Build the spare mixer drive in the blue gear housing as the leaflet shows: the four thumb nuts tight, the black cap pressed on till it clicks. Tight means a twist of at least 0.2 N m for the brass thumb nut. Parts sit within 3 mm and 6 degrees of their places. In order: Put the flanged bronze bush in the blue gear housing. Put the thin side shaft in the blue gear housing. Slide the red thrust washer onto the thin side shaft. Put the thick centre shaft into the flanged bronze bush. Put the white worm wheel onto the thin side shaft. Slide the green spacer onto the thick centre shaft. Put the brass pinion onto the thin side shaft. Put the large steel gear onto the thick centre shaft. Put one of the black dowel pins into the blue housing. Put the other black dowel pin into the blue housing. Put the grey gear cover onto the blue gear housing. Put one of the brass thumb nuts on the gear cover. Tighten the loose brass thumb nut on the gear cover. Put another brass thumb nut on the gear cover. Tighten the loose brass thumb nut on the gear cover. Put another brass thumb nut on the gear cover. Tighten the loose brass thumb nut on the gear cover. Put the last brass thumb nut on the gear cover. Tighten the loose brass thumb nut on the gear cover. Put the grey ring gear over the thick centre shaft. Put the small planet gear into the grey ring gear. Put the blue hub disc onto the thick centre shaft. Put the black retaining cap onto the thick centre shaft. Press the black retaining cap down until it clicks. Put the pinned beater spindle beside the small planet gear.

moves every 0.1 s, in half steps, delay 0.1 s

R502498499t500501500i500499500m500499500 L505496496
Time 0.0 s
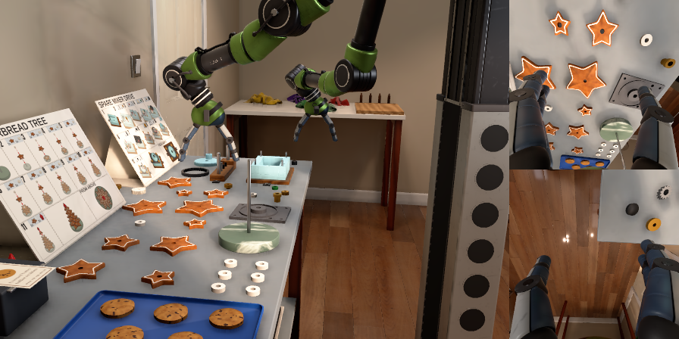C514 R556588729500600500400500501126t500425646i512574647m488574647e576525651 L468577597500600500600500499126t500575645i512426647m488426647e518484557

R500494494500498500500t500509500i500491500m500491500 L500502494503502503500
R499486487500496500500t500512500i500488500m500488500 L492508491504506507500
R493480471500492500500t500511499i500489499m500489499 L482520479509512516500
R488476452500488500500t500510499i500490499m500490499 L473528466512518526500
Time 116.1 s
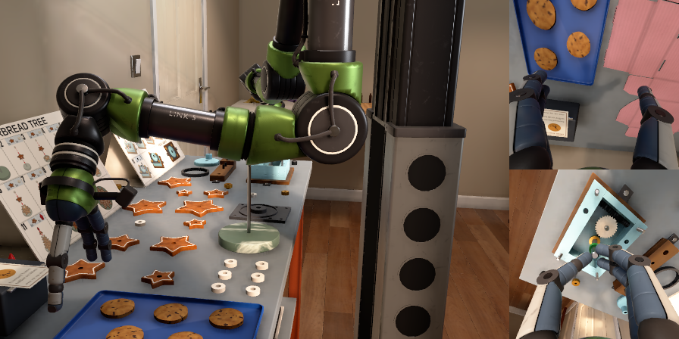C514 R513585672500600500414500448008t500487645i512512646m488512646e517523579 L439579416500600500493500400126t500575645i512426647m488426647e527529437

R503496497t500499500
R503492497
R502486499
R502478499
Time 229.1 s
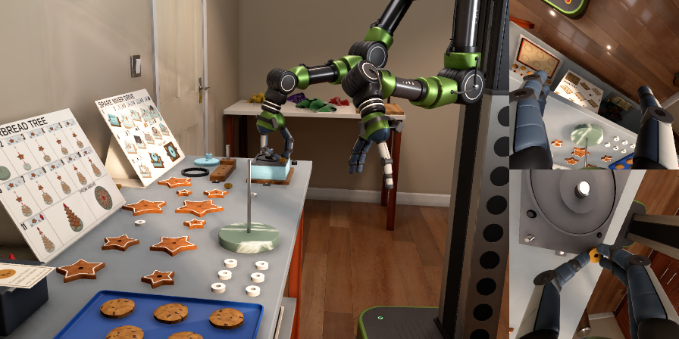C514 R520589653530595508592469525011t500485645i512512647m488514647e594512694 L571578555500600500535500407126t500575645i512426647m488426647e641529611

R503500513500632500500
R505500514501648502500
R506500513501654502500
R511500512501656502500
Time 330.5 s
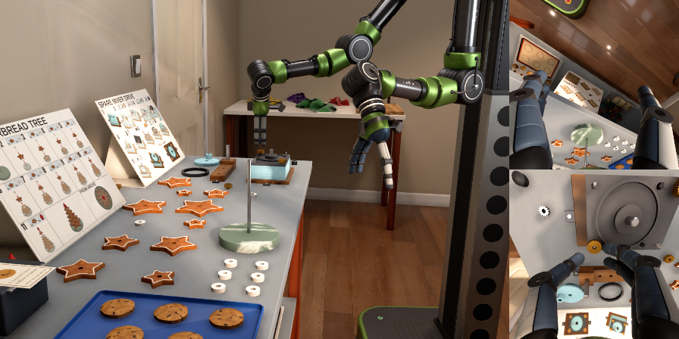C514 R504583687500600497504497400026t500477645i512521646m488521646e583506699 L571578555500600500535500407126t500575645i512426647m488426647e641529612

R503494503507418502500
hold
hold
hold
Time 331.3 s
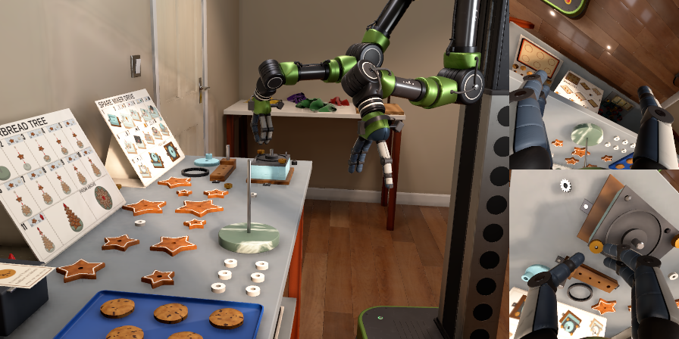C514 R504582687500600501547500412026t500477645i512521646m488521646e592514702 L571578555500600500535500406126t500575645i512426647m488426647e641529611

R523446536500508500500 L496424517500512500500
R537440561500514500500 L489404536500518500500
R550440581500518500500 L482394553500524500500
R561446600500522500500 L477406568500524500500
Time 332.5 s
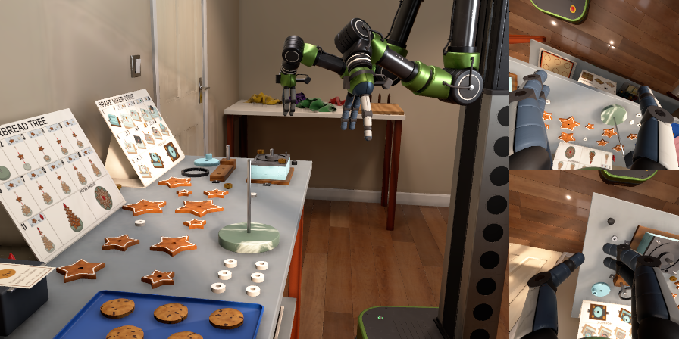C514 R530563731499600499514499401026t500477645i512521646m488521646e616526718 L564553571500600500515500401126t500575645i512426647m488426647e639529610

R554506586502516499500
R541514562
R528516542503506500500
R517514522
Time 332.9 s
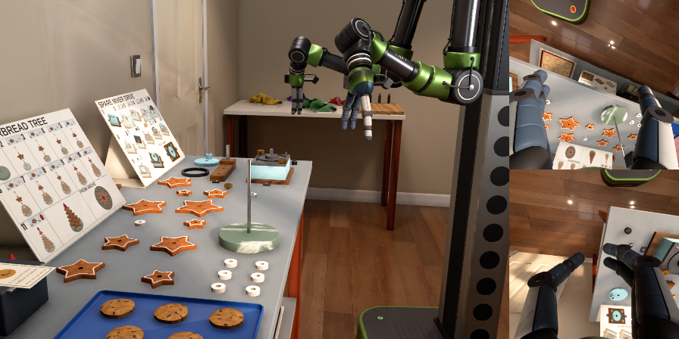C514 R538565745500600500506500400026t500477645i512521646m488521646e623527721 L564553572500600500515500401126t500575645i512426647m488426647e639529610

hold
hold
hold
L503500500
hold
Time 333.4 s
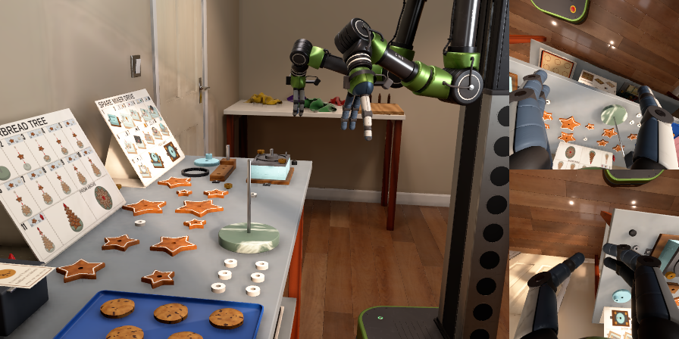C514 R539566747500600501505501400026t500477645i512521646m488521646e625527721 L564553572500600500515500401126t500575645i512426647m488426647e639529610

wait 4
B502501500
B507504500
B514509500
B522515500
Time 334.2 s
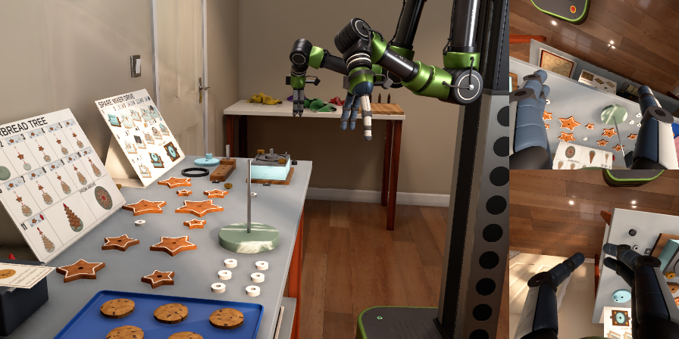C514 R539566746500600501505501400026t500477645i512521646m488521646e623527720 L563553571499600500515500401126t500575645i512426647m488426647e638529609

B529519499
B535523499
B541527500
B546530500
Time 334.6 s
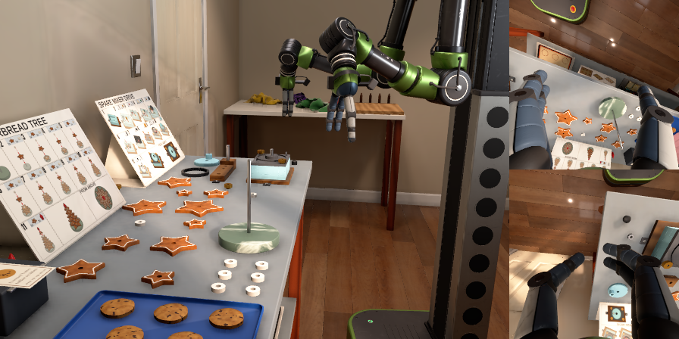C514 R526566739500600501505501400026t500477645i512521646m488521646e611527713 L551553564499600500515500401126t500575645i512426647m488426647e626529602

B550533499
B554535499
B556536499
B557537499
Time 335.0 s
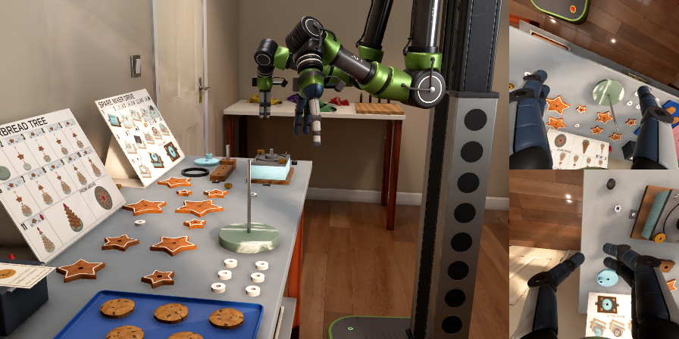C514 R504566726500600501504501400026t500477645i512521646m488521646e589527699 L528553550499600500515500401126t500575645i512426647m488426647e603529588

B558538499
B558537500
B556536500
B553535499
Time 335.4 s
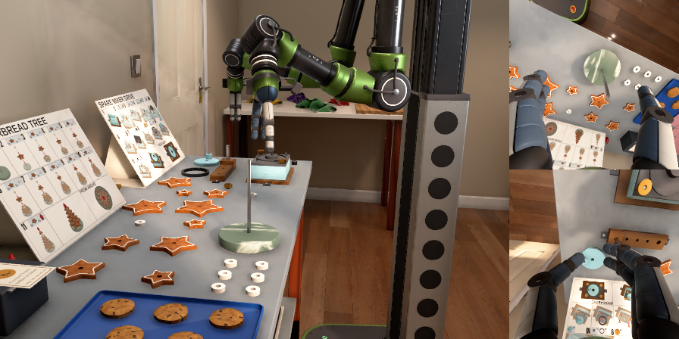C514 R478566710500600501504501400026t500477645i512521646m488521646e563527684 L502553535500600500515500401126t500575645i512426647m488426647e577529573

B549532499
B545529500
B540526500
B534522499
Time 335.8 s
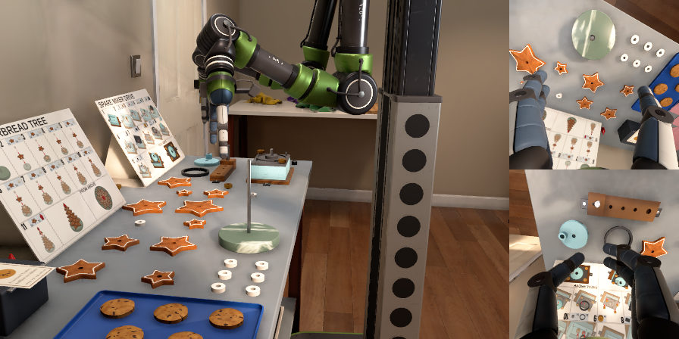C514 R458566698500600501504501400026t500477645i512521646m488521646e541527671 L481554523500600500515500401126t500575645i512426647m488426647e555529560

B527518499
B520513500
B513508500
hold
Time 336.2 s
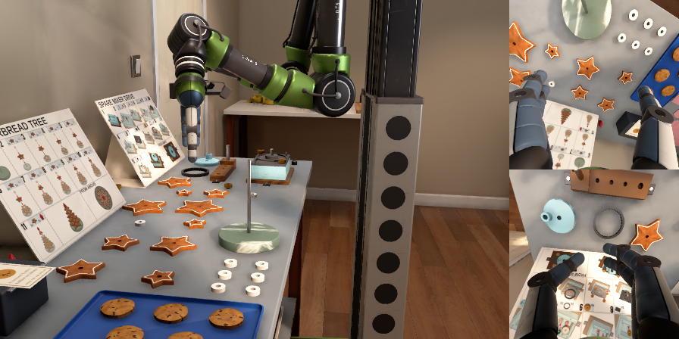C514 R443566689500600501504501400026t500477645i512521646m488521646e529527663 L466554514500600500515500401126t500575645i512426647m488426647e542529552

hold
hold
hold
hold
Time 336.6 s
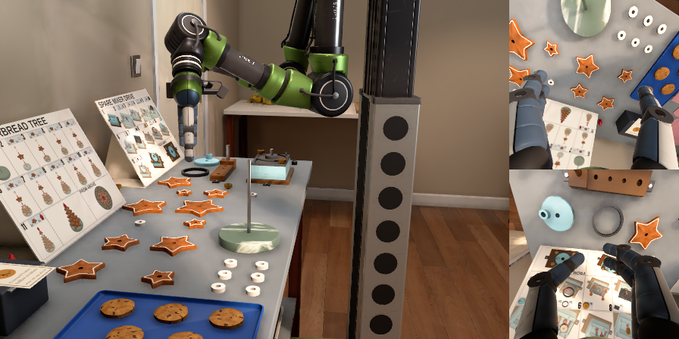C514 R442566689500600501504501400026t500477645i512521646m488521646e527527663 L466553514499600500515500401126t500575645i512426647m488426647e541529552

hold
hold
hold
hold
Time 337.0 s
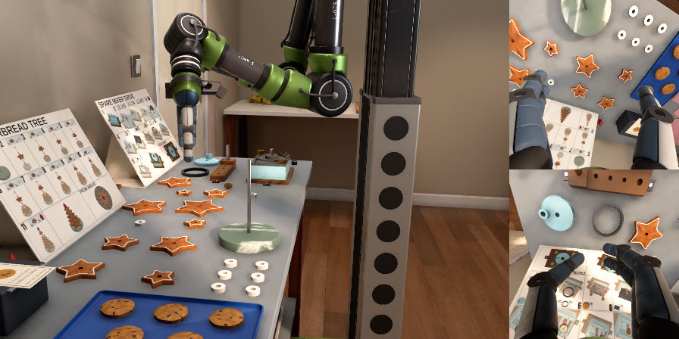C514 R441566689500600501504501400026t500477645i512521646m488521646e527527663 L465554514500600500515500401126t500575645i512426647m488426647e541529551

hold
hold
hold
hold
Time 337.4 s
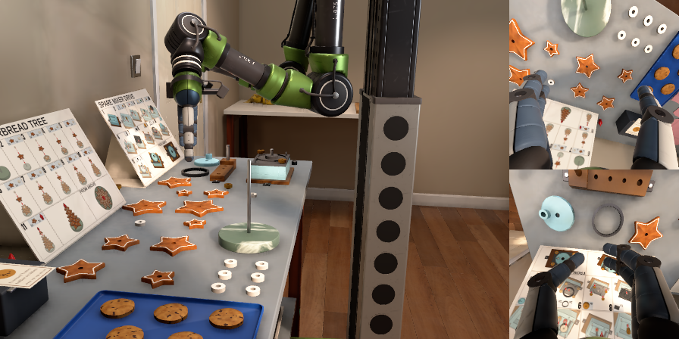C514 R442566689500600501504501400026t500477645i512521646m488521646e527527663 L465553514499600500515500401126t500575645i512426647m488426647e541529551

R502502499 L502502499
R503512500e500514500 L503512500e500514500
R503528500e500530500 L503528500e500530500
R503548500e500546500 L503548500e500546500
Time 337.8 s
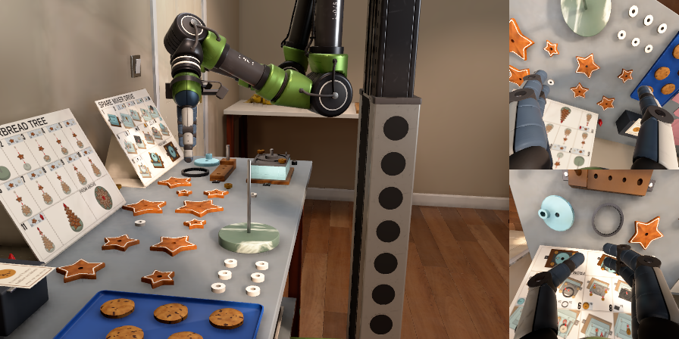C514 R442567689500600501504501400026t500477645i512521646m488521646e527528663 L465554514500600500515500401126t500575645i512426647m488426647e541529551

R503562500e500554500 L503562500e503554500
R503564500e500556500 L503564500e503556500
R503562500e500556500 L501562502e501556502
R503554500e500556500 L500556500e500556500
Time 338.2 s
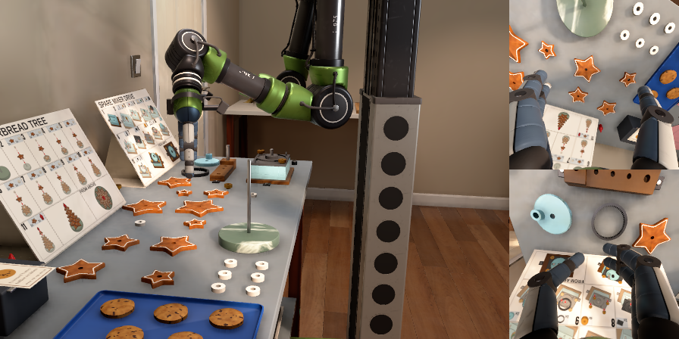C514 R442576689500600501504501400026t500477645i512521646m488521646e527536663 L465563514500600500515500401126t500575645i512426647m488426647e541537552

R503554500e498556501 L503554500e499556498
R500554500e497556500 L503554500e499556498
R500552500e497556500 L503552500e497556500
R500542500e496556501 L502542499e493556498
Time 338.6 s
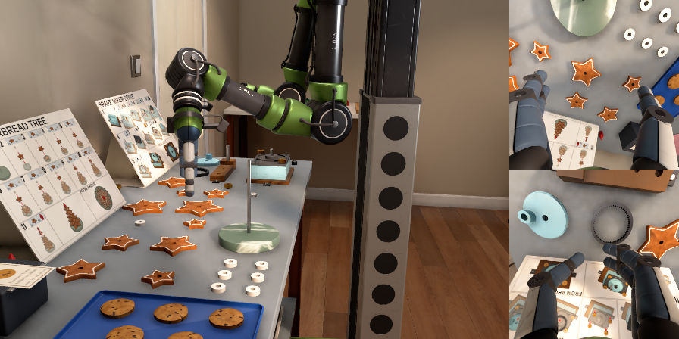C514 R442585689500600501504501400026t500477645i512521646m488521646e527545663 L465572514500600500515500401126t500575645i512426647m488426647e541546552

R503526500e497540500 L502526499e493540498
hold
hold
hold
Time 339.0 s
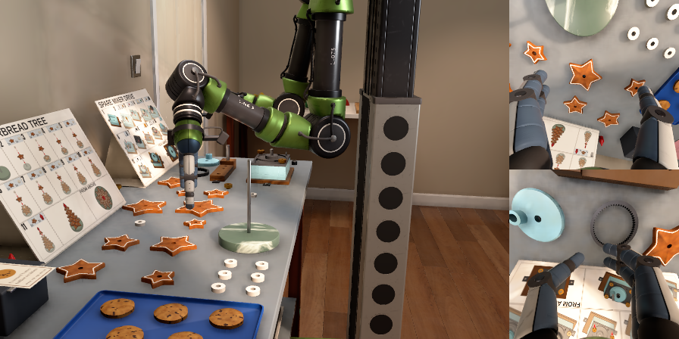C514 R442590689500600501504501400026t500477645i512521646m488521646e527552663 L465578514499600500515500401126t500575645i512426647m488426647e541553551

hold
hold
L501500502
L501496504t500492500i500508500m500508500
L499488511500504500500t500488500i500512500m500512500
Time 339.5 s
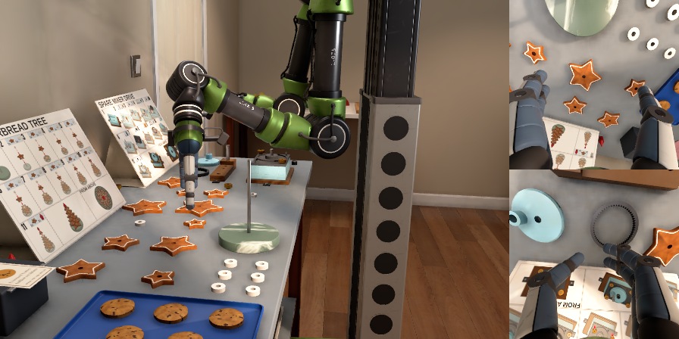C514 R442590689500600501504501400026t500477645i512521646m488521646e527552663 L465578514500600500515500401126t500575645i512426647m488426647e541553551

L497482524500508500500t500489500i500511500m500511500
L493480546500514500500t500489500i500511500m500511500
L487480570498520501500t500489500i500511500m500511500
L482482592500526503500t500489500i500511500m500511500
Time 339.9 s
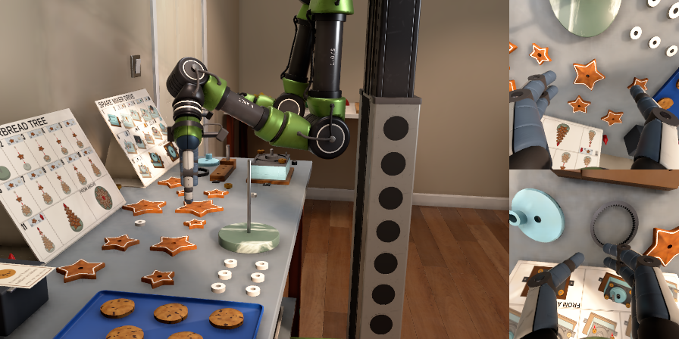C514 R442590689500600501504501400026t500477645i512521646m488521646e527552663 L464576517500600500511500401105t500562646i512440647m488440647e541553551

L477486610501534502500t500489500i500511500m500511500
L473490622501542502500t500489500i500511500m500511500
L469492625501548502500t500489500i500511500m500511500
L466494628501554502500t500489500i500511500m500511500
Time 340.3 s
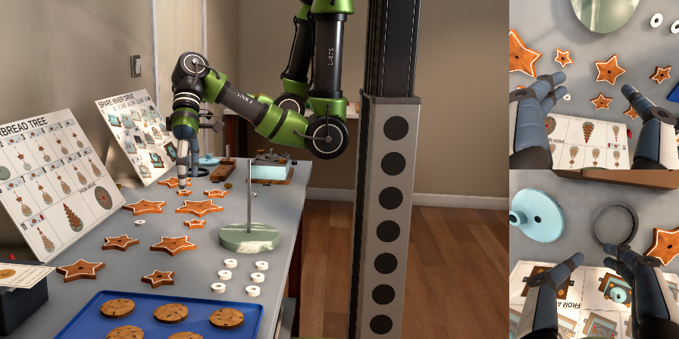C514 R442590689500600501504501400026t500477645i512521646m488521646e527552663 L461573533499600499494499400077t500548646i512454647m488454647e541553551

L463498628501556502500t500489500i500512500m500512500
L459500626503560503500t500488500i500512500m500512500
L455502625503562503500i500508500m500508500
L451504620503562503500t500493499i500505499m500505499
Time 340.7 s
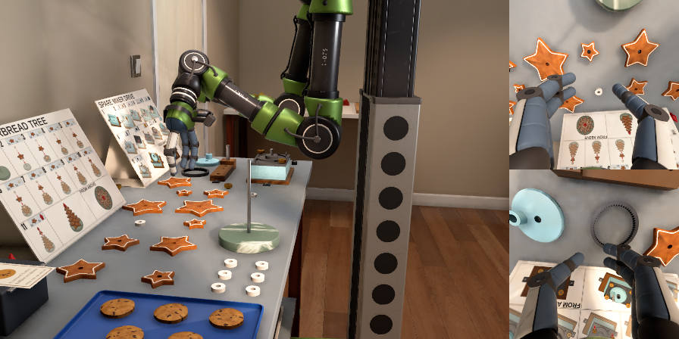C514 R442591689500600501504501400026t500477645i512521646m488521646e527552663 L454573554498600499464499407050t500534646i512467647m488467647e538553551

L445504617503564503500t500497500i500503500m500503500
L440506614503564503500t500494499i500504499m500504499
L436508612503566503500t500487496i500510498m500510498
L432510607504566502500t500498500i500502500m500502500
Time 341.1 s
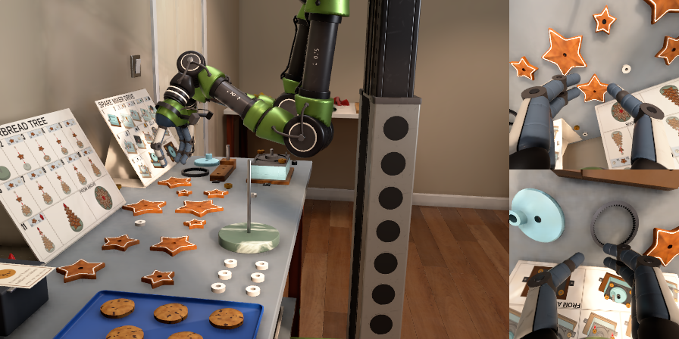C514 R442591689500600501504501400026t500477645i512521646m488521646e527552663 L446574573497600501434499425037t500527646i512473647m488473647e531553554

L426510604505566503500t500503501
L421512601505564503500
L415514598504562505500
L413516595503562503500
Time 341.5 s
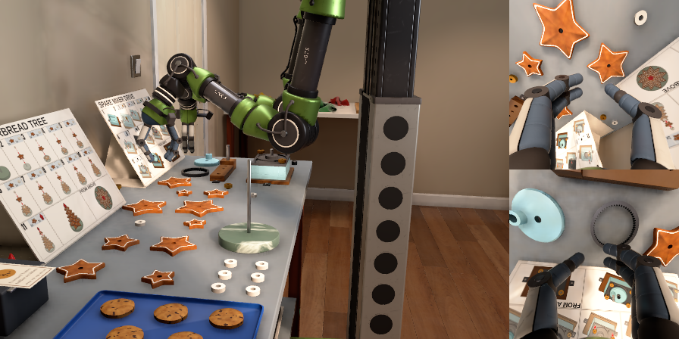C514 R442591689500600501504501400026t500477645i512521646m488521646e527552663 L434576590498600503412499453032t500525645i512475646m488475646e522552559

L407518592503560503500
L405522589504558502500
L401526587505556503500
R502498499 L401530584505552503500
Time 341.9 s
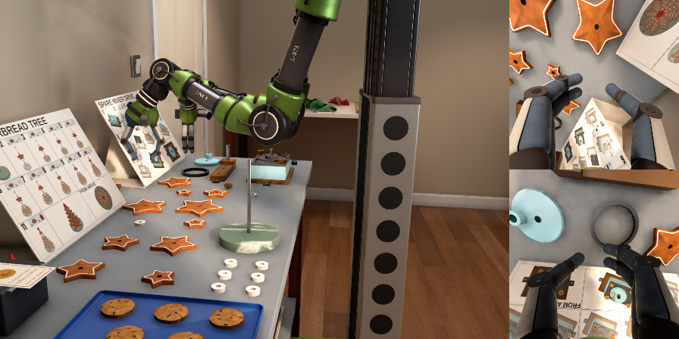C514 R442591689500600501504501400026t500477645i512521646m488521646e527552663 L419579605499600504401499485034t500526645i512475646m488475646e510548566

L403534580505548503500
L410542571504540502500
L424546556504532502500
L446550539503524503500
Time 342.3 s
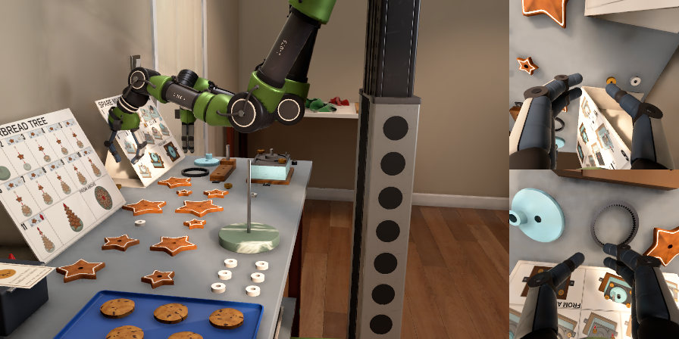C514 R442591689500600501504501400026t500477645i512521646m488521646e527552663 L404585619500600506401499513034t500526645i512475646m488475647e497541573

L466548522503516503500
L484540509
L493528501
L499518498
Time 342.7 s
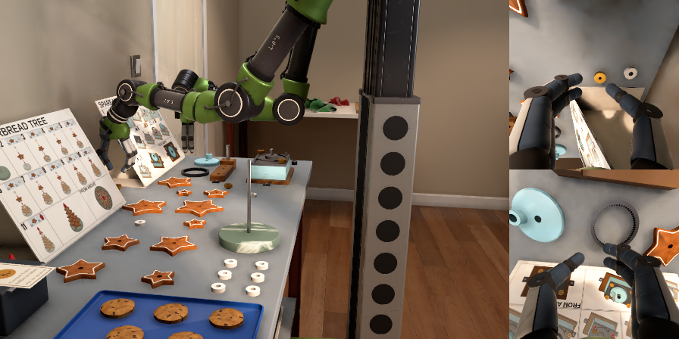C514 R442591689500600501504501400026t500477645i512521646m488521646e527552663 L396593624500600507403499524034t500526645i512475646m488475647e490536576

L500510497
hold
hold
hold
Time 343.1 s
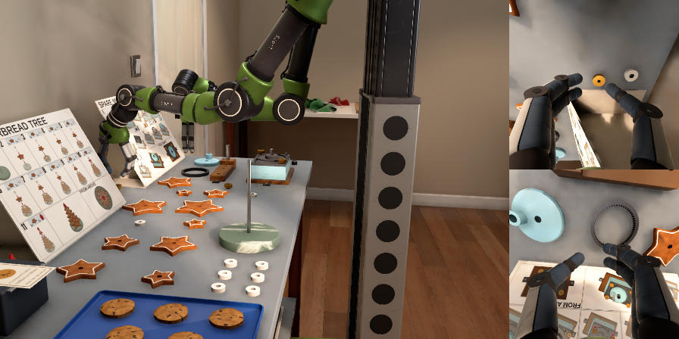C514 R442591689500600501504501400026t500477645i512521646m488521646e527552663 L396595624500600508403498524034t500526645i512475646m488475647e490536576

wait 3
L500498506
L496500511
L490500522
L487496527503500500500
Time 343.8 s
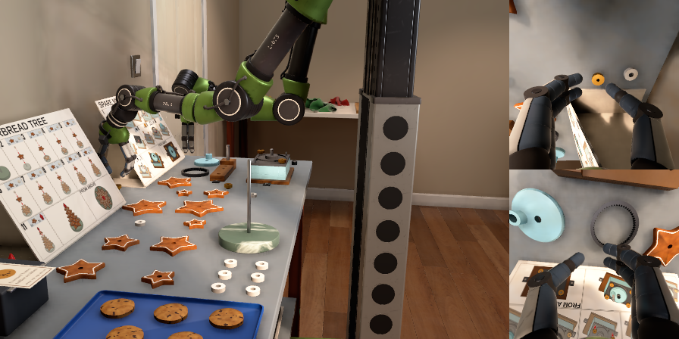C514 R442591689500600501504501400026t500477645i512521646m488521646e527552663 L396595626500600508403498524034t500526645i512475646m488475647e490536576

L489480521
L495462512
L500448503
L503442500
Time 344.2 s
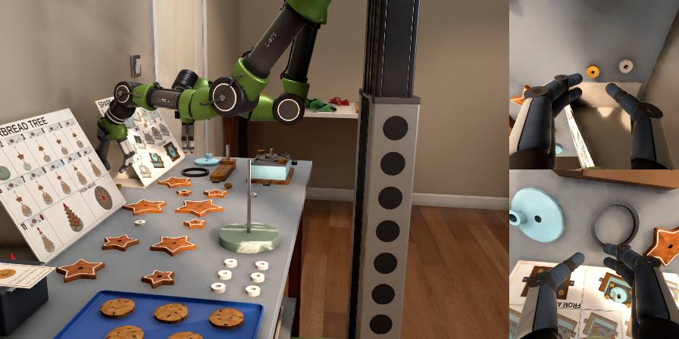C514 R442591689500600501504501400026t500477645i512521646m488521646e527552663 L394592629500600509403498524034t500526645i512475646m488475647e487533578

L503446497
L502454499
L502466499
L502474499
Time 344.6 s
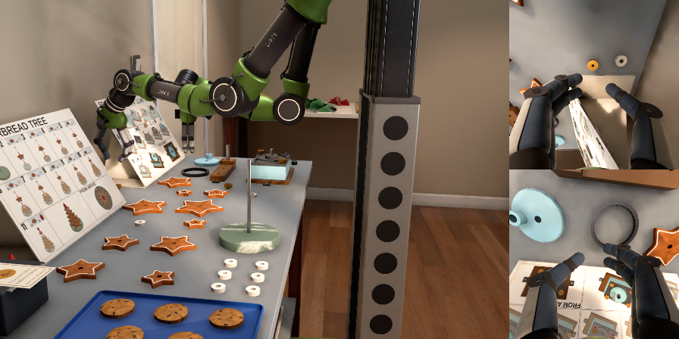C514 R442591689500600501504501400026t500477645i512521646m488521646e527552663 L394584629500600509403497524034t500526645i512475646m488475647e487533578

hold
L502490499
hold
hold
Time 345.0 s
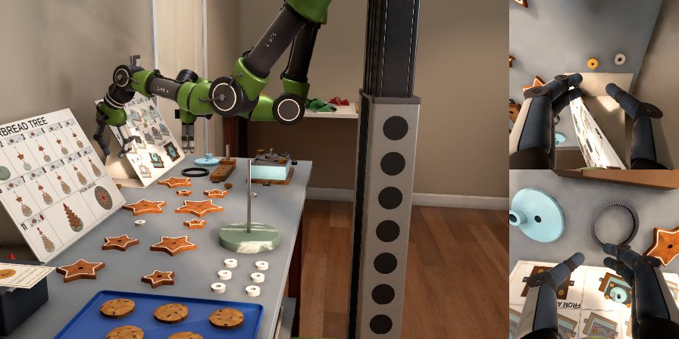C514 R442591689500600501504501400026t500477645i512521646m488521646e527552663 L394582629500600509403498524034t500526645i512475647m488475647e487533579

hold
L502506496
L503516495
L502532493
L501546492
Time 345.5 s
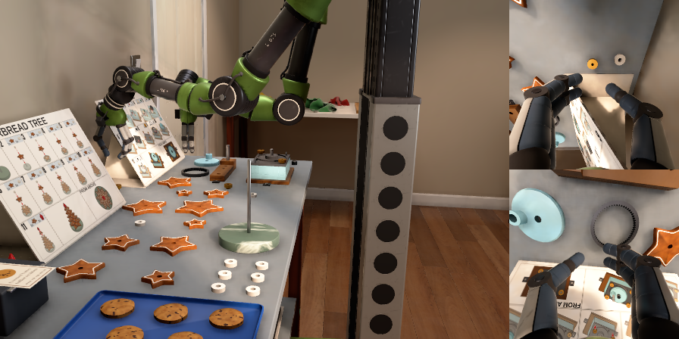C514 R442591689500600501504501400026t500477645i512521646m488521646e527552663 L394583629500600509403498524034t500526645i512475646m488475647e487533578

L501560492
L500568494
L503572500
L503572503
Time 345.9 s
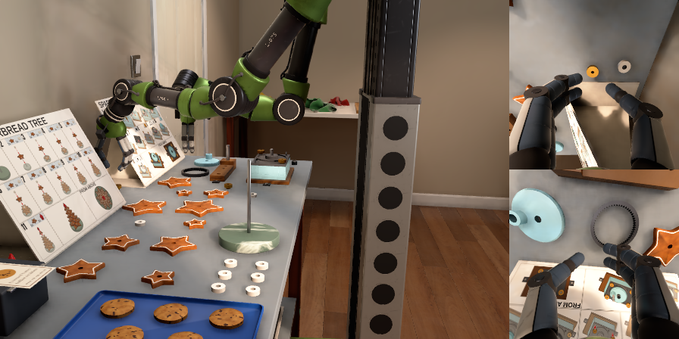C514 R442591689500600501504501400026t500477645i512521646m488521646e527552663 L393593628500600509403498524034t500526645i512475647m488475647e487533578

L504564505
L504554505
L504538502
L503526500
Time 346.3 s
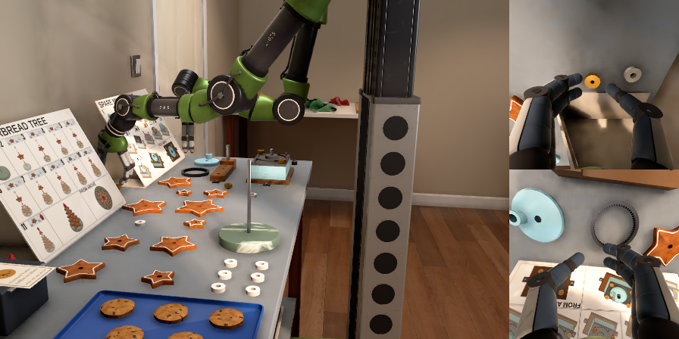C514 R442591689500600501504501400026t500477645i512521646m488521646e527552663 L393602629500600509403498524034t500526645i512475646m488475647e486532579

L502516499
hold
hold
hold
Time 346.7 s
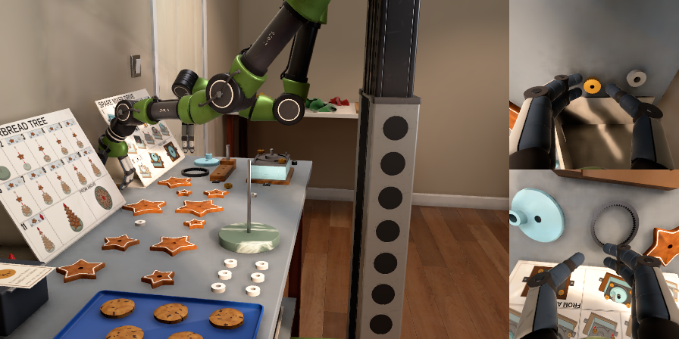C514 R442591689500600501504501400026t500477645i512521646m488521646e527552663 L393606629500600509403498524034t500526645i512475646m488475647e485532579

hold
Lt500496500i500504500m500504500
L503500497t500495500i500505500m500505500
Lt500495500i500505500m500505500
Lt500495500i500505500m500505500
Lt500495500i500505500m500505500
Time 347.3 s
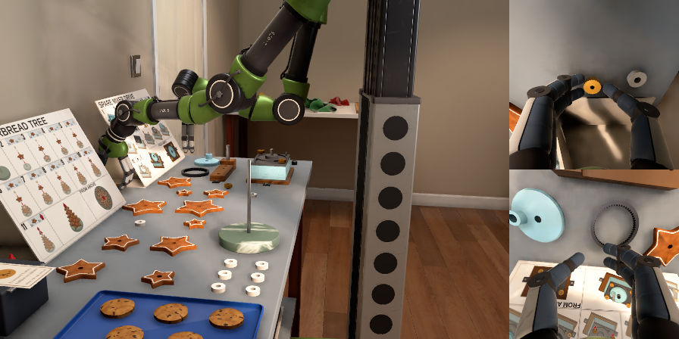C514 R442591689500600501504501400026t500477645i512521646m488521646e527552663 L394607629500600509403498524025t500521645i512479647m488479647e485532579

Lt500495500i500505500m500505500
Lt500499500i500505500m500501500
Lt500498499i500502499m500502499
Lt500494497i500503498m500504498
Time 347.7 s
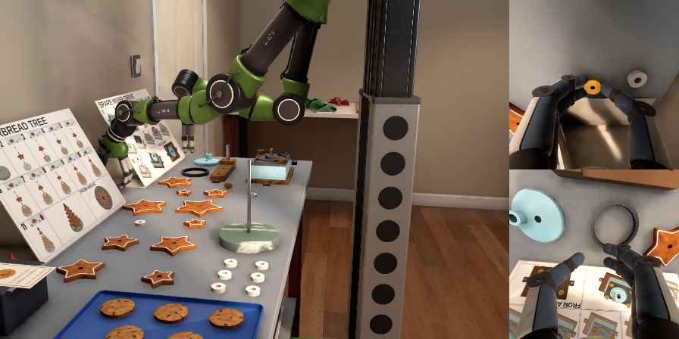C514 R442591689500600501504501400026t500477645i512521646m488521646e527552663 L394607629500600509403498524019t500518646i512483647m488482647e485532579

Lt500492497i500504498m500506498
Lt500494498m500504499
Lm500505499
hold
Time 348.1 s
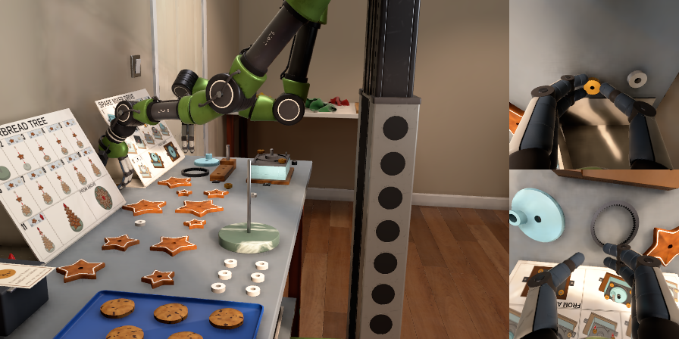C514 R442591689500600501504501400026t500477645i512521646m488521646e527552663 L394607629500600509403498524017t500517645i512483646m488483647e485532579

hold
Lm500505498
Lt500494498i500505498
hold
